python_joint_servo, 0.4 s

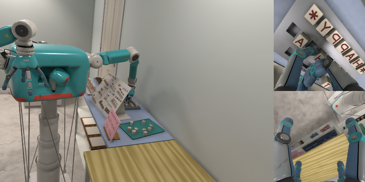R joints 91 52 -50 93 103 -116 -24, 441 -197 442, 0 0 -100, 0 100 0, 126, tips 0 -73 123, 72 0 123, 0 72 123, -72 0 123. L joints 12 104 -123 85 44 26 -58, -100 712 31, -6 1 -100, 20 98 0, 0, tips 0 -24 80, 13 0 123, 0 5 97, -18 0 124. Torso joints 538. Base. Camera 1288 -327 759, -73 59 -34, 58 80 15
right.servo_j([1.597, 0.902, -0.864, 1.631, 1.805, -2.017, -0.419])
right.gripper.move(0.126)
right.move_thumb(0.000, -0.073, 0.123)
right.move_index(0.072, 0.000, 0.123)
right.move_middle(0.000, 0.072, 0.123)
right.move_ring(-0.072, 0.000, 0.123)
left.servo_j([0.201, 1.819, -2.148, 1.485, 0.776, 0.457, -1.010])
left.gripper.move(0.000)
left.move_thumb(0.000, -0.024, 0.080)
left.move_index(0.013, 0.000, 0.123)
left.move_middle(0.000, 0.005, 0.097)
left.move_ring(-0.018, 0.000, 0.124)
torso.move(0.538)
base.move(0.000, 0.000, 0.000)

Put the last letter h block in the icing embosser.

left.servo_j([0.203, 1.819, -2.147, 1.485, 0.773, 0.456, -1.007])
left.move_thumb(0.000, -0.024, 0.084)
left.move_index(0.019, 0.000, 0.126)
left.move_middle(0.000, 0.012, 0.085)
left.move_ring(-0.017, 0.000, 0.125)
